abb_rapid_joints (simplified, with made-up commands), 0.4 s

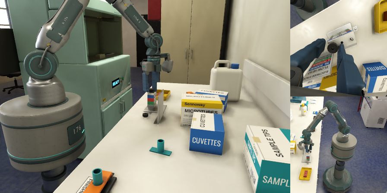R joints -29 29 108 0 42 74, 485 249 119, 1 0 -100, 71 71 0, 38. Torso joints 254. Camera 626 -776 399, -17 94 -30, 98 18 -1
MoveAbsJ [-28.8,28.8,108.4,-0.3,42.4,73.8], v10, fine, tool0;
g_MoveTo 38.0;
Set_torso [254.2];

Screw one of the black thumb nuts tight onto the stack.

MoveAbsJ [-30.2,27.5,110.7,-0.2,41.4,17.8], v50, fine, tool0;
